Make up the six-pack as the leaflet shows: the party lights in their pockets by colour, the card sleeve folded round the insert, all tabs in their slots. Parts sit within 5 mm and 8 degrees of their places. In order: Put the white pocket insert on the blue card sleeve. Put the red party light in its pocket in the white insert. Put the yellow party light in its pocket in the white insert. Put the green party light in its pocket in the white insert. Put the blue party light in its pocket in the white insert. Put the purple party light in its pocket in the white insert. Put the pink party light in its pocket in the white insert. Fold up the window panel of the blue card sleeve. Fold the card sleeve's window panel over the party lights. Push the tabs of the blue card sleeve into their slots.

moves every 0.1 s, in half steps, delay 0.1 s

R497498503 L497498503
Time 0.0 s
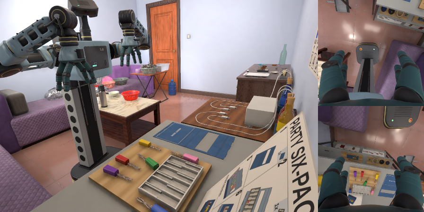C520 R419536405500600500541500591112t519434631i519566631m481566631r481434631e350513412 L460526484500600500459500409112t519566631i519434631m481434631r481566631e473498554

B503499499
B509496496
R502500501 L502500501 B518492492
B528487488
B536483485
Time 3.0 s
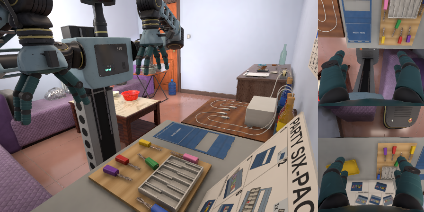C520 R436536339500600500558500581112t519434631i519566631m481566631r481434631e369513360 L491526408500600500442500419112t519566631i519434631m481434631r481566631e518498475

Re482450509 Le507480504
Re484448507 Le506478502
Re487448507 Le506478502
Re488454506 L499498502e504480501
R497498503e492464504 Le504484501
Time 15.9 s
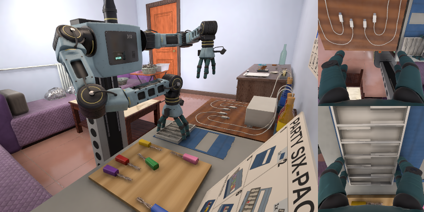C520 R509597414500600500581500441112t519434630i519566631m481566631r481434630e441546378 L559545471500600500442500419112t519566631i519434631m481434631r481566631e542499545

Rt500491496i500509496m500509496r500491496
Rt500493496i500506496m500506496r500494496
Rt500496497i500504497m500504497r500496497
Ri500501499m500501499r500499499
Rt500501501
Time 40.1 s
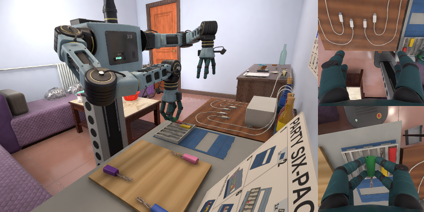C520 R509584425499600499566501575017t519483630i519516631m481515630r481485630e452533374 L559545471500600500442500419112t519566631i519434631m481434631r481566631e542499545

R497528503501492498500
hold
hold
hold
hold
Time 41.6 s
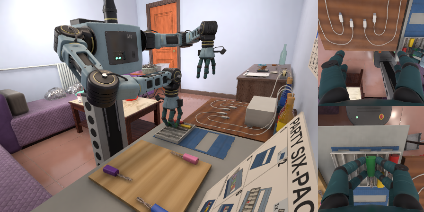C520 R509592426500600500559500581017t519483630i519516631m481515630r481485630e451535376 L559545471500600500442500419112t519566631i519434631m481434631r481566631e542499545

R497508500t500499500i500501500m500501500r500499500
Rt500497500i500503500m500503500r500497500
Ri500502500
hold
hold
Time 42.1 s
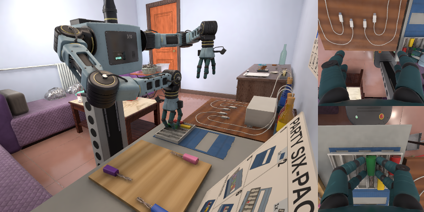C520 R509594426500600500559500581022t519480630i519519631m481517630r481482631e451536376 L559545471500600500442500419112t519566631i519434631m481434631r481566631e542499545

hold
R497468497t500501500
R496438489t500499500i500501500m500501500r500499500
R491426454i500502500m500503500r500497500
R487438412500502500500i500503500
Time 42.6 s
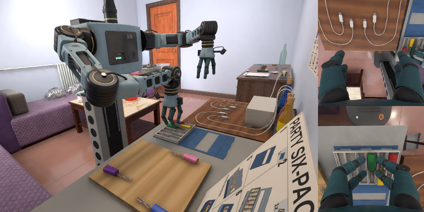C520 R509588425500600500559500581023t519480630i519519631m481518630r481482631e451535375 L559545471500600500442500419112t519566631i519434631m481434631r481566631e542499545

R481462368t500498500m500503500r500497500
R477482339502504501500
R475494325t500499501m500501501
R473498321499504502500
R472498319
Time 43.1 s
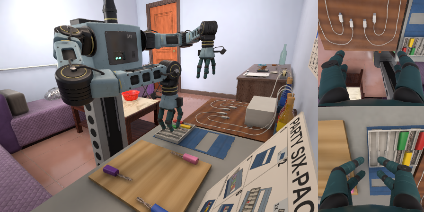C520 R506582401500600501560499580027t519478631i519522631m481521631r481478631e439529363 L559545471500600500442500419112t519566631i519434631m481434631r481566631e542499545

R472498319497504500500e431464462
R472498319e442466470
R473498321498504499500e454468478
R473498321
R472500319498504499500
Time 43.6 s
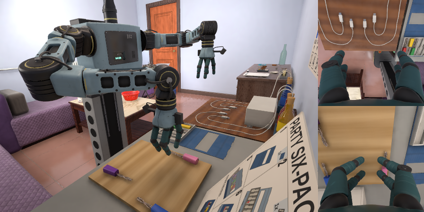C520 R500582360500600501562499578028t519478631i519522631m481522631r481478631e424522355 L559544471500600500442500419112t519566631i519434631m481434631r481566631e542499545

R472498319
R475500325497504500500
R476504346
R480512375
R486524416
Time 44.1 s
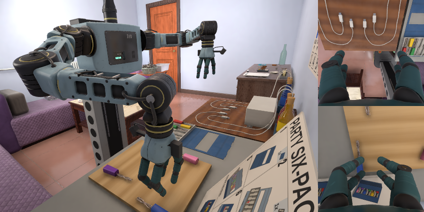C520 R494582324500600502564499577028t519478631i519522631m481522631r481478631e424518354 L559544471500600500442500419112t519566631i519434631m481434631r481566631e542499545

R493534455
R497530482
hold
hold
hold
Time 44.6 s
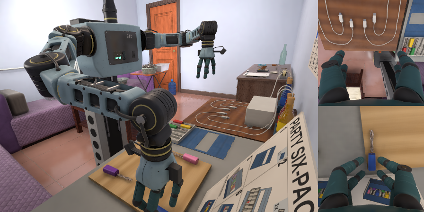C520 R493587316500600501564500577028t519478631i519522631m481522631r481478631e428519355 L559544471500600500442500419112t519566631i519434631m481434631r481566631e542499545

hold
hold
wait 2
R499498504
hold
hold
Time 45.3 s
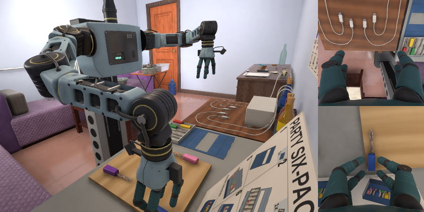C520 R493588316500600500564500577028t519478631i519522631m481522631r481478631e428520355 L559544471500600500442500419112t519566631i519434631m481434631r481566631e542499545

hold
R500510503
R500522503
R500530503
R500530503t500506500i500496501m500494500r500504501
R499522502
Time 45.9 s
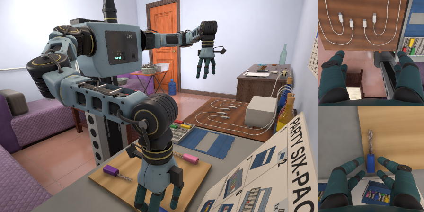C520 R494590316500600500564500577028t519478631i519522631m481522631r481478631e429521356 L559544471500600500442500419112t519566631i519434631m481434631r481566631e542499545

R497514503i500495500
Rt500505500i500494500m500495500r500505500
Rt500502499i500497499m500498499r500502499
Rt500504498i500494497m500493497r500507497
Rt500507497i500489496m500487495r500512496
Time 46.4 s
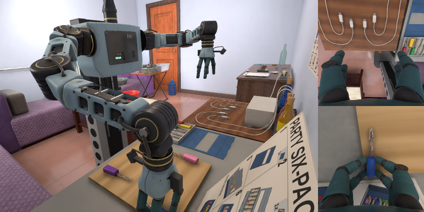C520 R494593317500600500564500577016t519484632i519517631m481517632r481482632e430522357 L559544471500600500442500419112t519566631i519434631m481434631r481566631e542499545

Rt500508497i500487495m500485494r500514495
Ri500488496m500486495
R499482502i500489496
R499450504
R506432528
R512432567e469476485
R523450611501498498500
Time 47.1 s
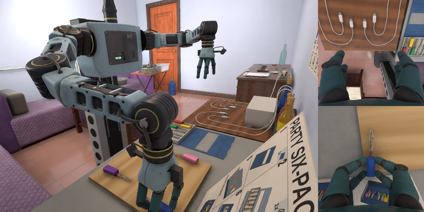C520 R494588317500600500564500577014t519485631i519515630m481516631r481483631e428520355 L559544471500600500442500419112t519566631i519434631m481434631r481566631e542499545

R529472645
R534488667502496501500
R536496677
R537498680502496501500
R537500680503496500500
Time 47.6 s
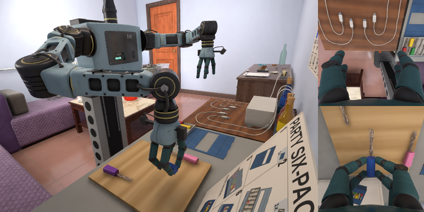C520 R501582345500600499563501578013t519485631i519515630m481516631r481483631e424520355 L559544471500600500442500419112t519566631i519434631m481434631r481566631e542499545

R537500680e555522524
R537500680503496500500e567522532
R537500680e576522539
R537498680503496500500
R535500673
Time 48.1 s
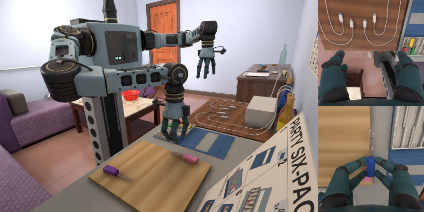C520 R509582381500600499561501580013t519485631i519515630m481516631r481483631e435525360 L559544471500600500442500419112t519566631i519434631m481434631r481566631e542499545

R532502660503496500500
R526516630
R516538585
R506548543
R500542516
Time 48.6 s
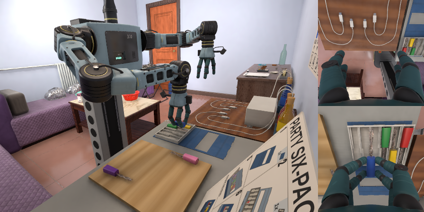C520 R516583410500600500559500581013t519485631i519515630m481516631r481483631e450530371 L559545471500600500442500419112t519566631i519434631m481434631r481566631e542499545

R497526503
hold
R497504500
hold
hold
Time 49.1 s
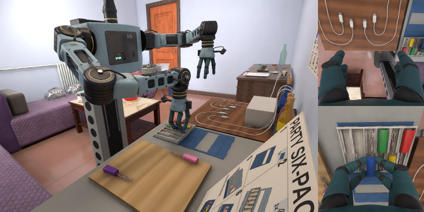C520 R516590413500600501559500581013t519485631i519515630m481516631r481483631e451532373 L559545471500600500442500419112t519566631i519434631m481434631r481566631e542499545

hold
hold
hold
R497498497
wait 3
R497506500498498499500
R497512500497496500500
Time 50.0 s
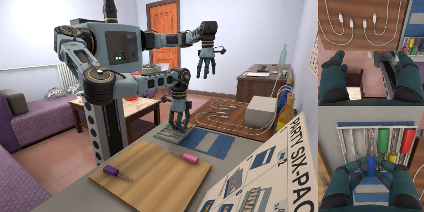C520 R516590413500600501559499581013t519485631i519515630m481516631r481483631e451532373 L559545471500600500442500419112t519566631i519434631m481434631r481566631e542499545

R497518500
R498518499t500505498i500492497m500490496r500510496
R497514500t500502499i500497499m500496499r500504499
R497508500t500499500i500501500m500501500r500499500
R497504500t500497500i500503500m500503500r500497500
